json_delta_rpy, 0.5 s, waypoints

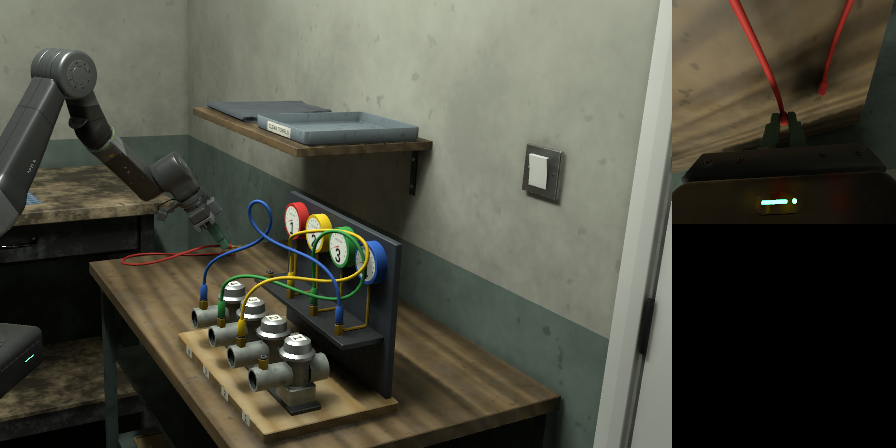R 449 524 59, 53 21 -82, -25 96 8, 12. Base. Camera 954 -1321 648, -12 96 -27, 99 13 5

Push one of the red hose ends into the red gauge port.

{"arm": {"position": {"x": 20.6, "y": -111.6, "z": 39.6}, "rotation": {"roll": 13.7, "pitch": 14.9, "yaw": -25.7}, "grip": 0.00}, "base": {"forward": 0.2, "left": -0.1, "turn_left": 0.0}}
